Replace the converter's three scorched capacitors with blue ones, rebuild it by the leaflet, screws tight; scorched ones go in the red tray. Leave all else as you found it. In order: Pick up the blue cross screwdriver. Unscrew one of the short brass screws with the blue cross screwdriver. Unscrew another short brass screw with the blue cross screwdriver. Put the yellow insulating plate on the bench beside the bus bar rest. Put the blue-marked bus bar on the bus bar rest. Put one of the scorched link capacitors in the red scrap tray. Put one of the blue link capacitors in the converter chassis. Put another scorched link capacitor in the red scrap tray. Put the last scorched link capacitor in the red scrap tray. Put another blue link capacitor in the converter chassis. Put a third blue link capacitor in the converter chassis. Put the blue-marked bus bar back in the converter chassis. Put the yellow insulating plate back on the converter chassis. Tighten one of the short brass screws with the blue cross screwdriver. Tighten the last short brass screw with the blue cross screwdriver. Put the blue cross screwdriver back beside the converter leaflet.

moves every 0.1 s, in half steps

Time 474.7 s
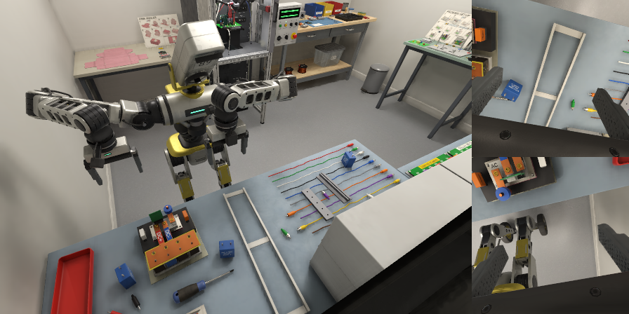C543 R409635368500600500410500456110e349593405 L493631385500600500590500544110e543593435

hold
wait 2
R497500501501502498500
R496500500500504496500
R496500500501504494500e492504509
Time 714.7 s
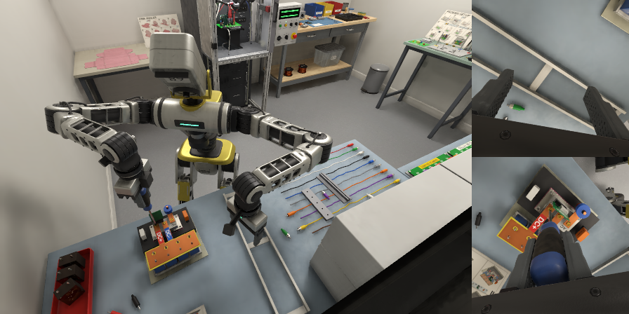C543 R431644350500600500513500599029e371596391 L507662334500600500431500573086e562615380

R500500500500382500500
R500500500500382500500
R498500499500382500500
R500500500502382501500e499516495
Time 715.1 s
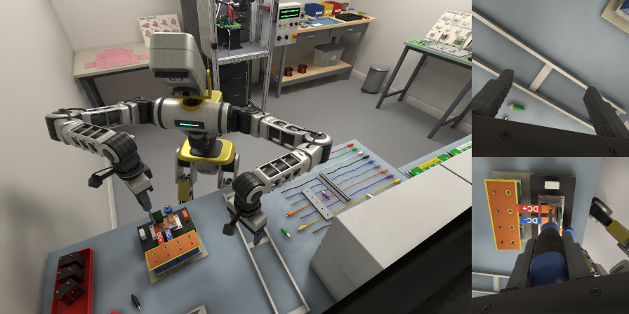C543 R430644350500600500423500564029e371601389 L507662334500600500431500573086e562615380

R500500500502384501500
R500504500500402500500
R500510500500428500500
R500508500500460500500
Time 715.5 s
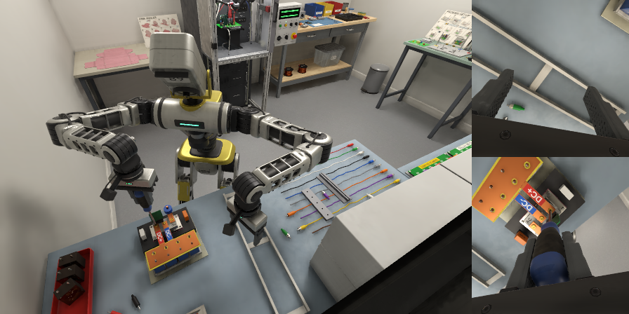C543 R430645350500600500400500504029e371605387 L507662334500600500431500573086e562615380

hold
hold
R500502500500550500500e500488504
R500502500500600500500
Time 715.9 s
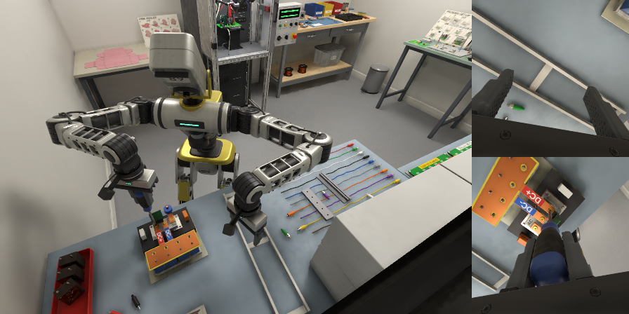C543 R430645350500600500404500527029e371604388 L507662334500600500431500573086e562615380

R500502500500618500500
R500502500500618500500
R500502500500616500500e499480509
R500502500500616500500
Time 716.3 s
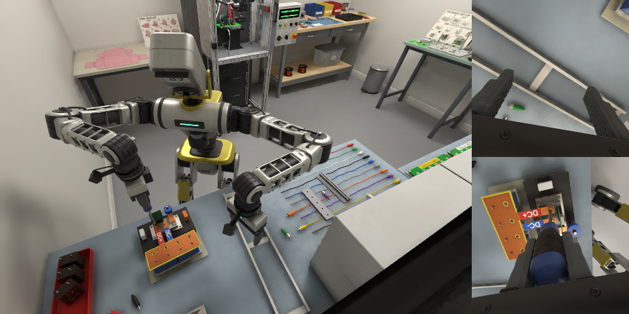C543 R430645350500600500460500592029e371600389 L507662334500600500431500573086e562615380

R502502501500616500500
R502502501500616500500
R502502501500616500500e503476511
R500502500500618500500
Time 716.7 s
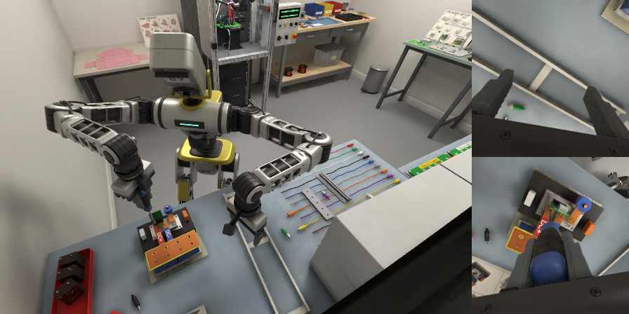C543 R430645350500600500536500593029e371596391 L507662334500600500431500573086e562615380

R500502500500618500500
R500502500500616500500
R500502500500616500500
R501502498500616500500e509474512
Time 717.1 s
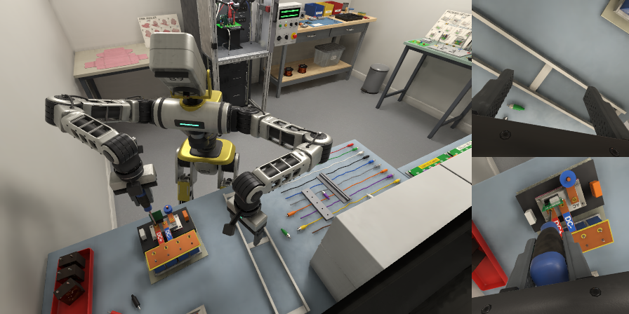C543 R430645350500600500598500520029e372591393 L507662334500600500431500573086e562615380

R501502498500618500500
R500502500500618500500
R500502500500616500500
R500502500500616500500
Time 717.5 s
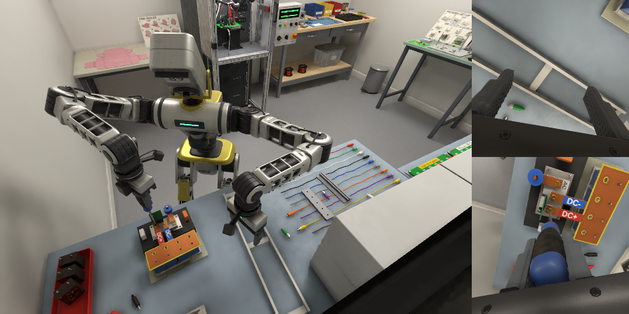C543 R430645350500600500584500446029e375586396 L507662334500600500431500573086e562615380

R500502500500616500500e517470515
R500502500500616500500
R500504500500616500500
R500504500500610500500
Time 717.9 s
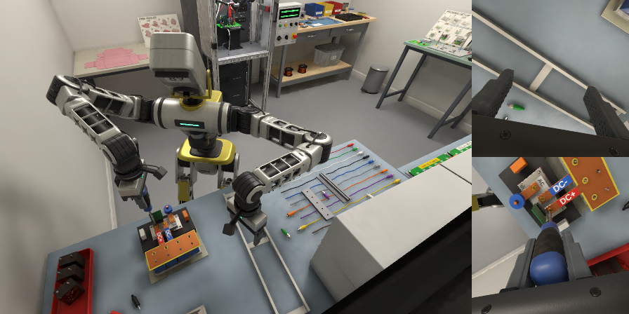C543 R430645350500600500501500400029e378579399 L507661334500600500431500573086e562615380

R501502498500568500500
hold
R500502500500502500500
R500502500500500500500
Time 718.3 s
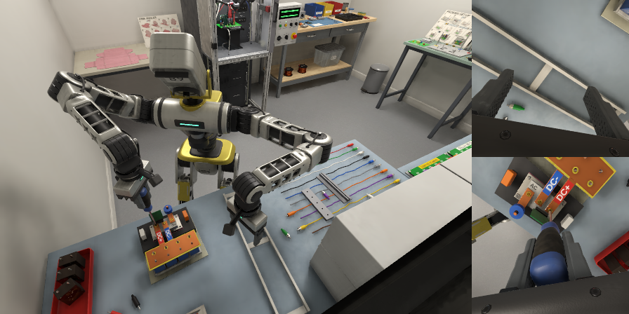C543 R430645350500600500480500402029e380577400 L507662334500600500431500573086e562615380

hold
hold
R500498500500482500500
R500494500500462500500
R500492500500428500500
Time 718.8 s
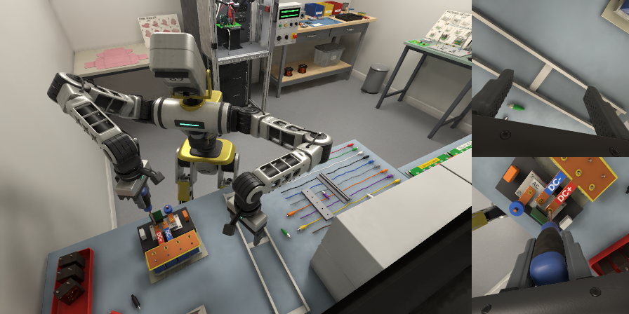C543 R430644350500600500494500400029e379578399 L507662334500600500431500573086e562615380

R500494500500398500500
R501498498500384500500e485524486
R501500498500382500500
R500500500500382500500
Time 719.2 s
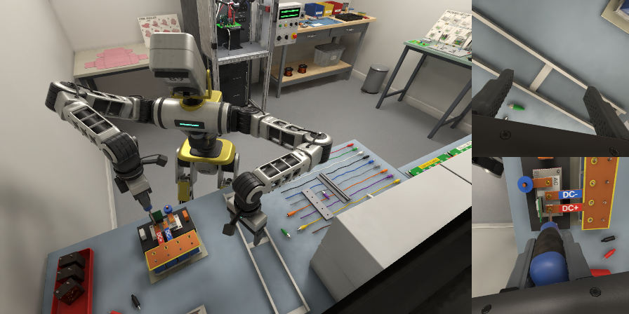C543 R431644350500600500570500428029e376584396 L507662334500600500431500573086e562615380

R500500500500382500500
R500500500500382500500
R500500500500384500500e492520490
R499500502500382500500
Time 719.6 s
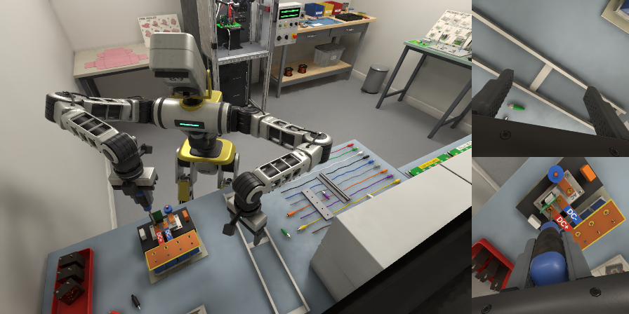C543 R431644350500600500600500509029e373589394 L507662334500600500431500573086e562615380

R499500502500382500500
R500500500500382500500
R500500500500382500500
R500500500500382500500e498518492
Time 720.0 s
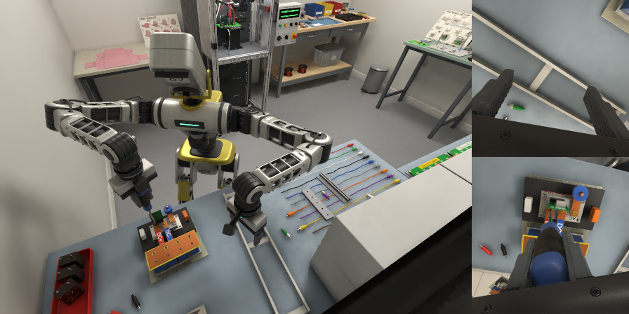C543 R430644350500600500555500584029e371595391 L507662334500600500431500573086e562615380

R500500500500382500500
R500498500500382500500
R500500500502382501500 L500500500
R500500500500382500500e500516493
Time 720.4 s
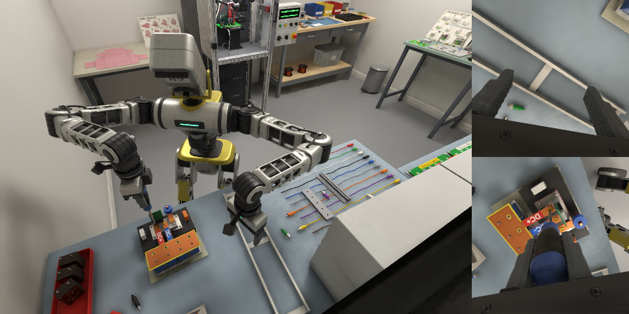C543 R430644350500600500469500595029e371600389 L507662334500600500431500573086e562615380

R500500500500382500500
R500500500500382500500
R500502500502386501500
R500504500500404500500
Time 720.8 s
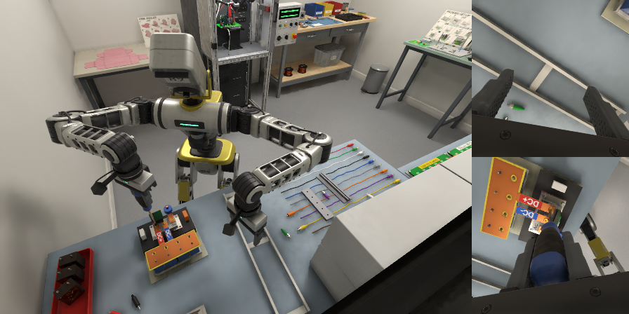C543 R430644350500600500407500536029e371604388 L507662334500600500431500573086e562615380

R500508500500428500500e497508498
R500506500500460500500
R500504500500486500500
hold
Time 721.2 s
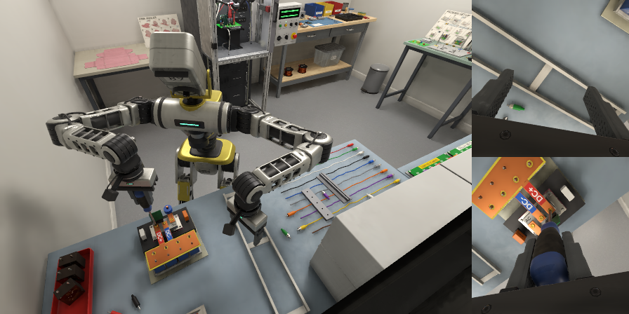C543 R430645350500600500400500502029e370605387 L507662334500600500431500573086e562615380

hold
R500502500500550500500
R500502500500600500500
R500502500500616500500
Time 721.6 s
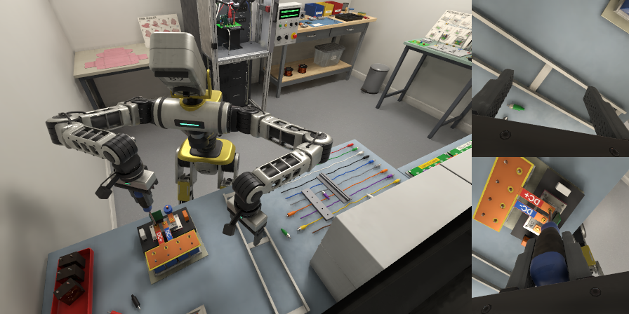C543 R430645350500600500407500537029e370604388 L507662334500600500431500573086e562615380

R500502500500616500500e499482509
R500502500500618500500
R502502501500618500500
R502502501500616500500
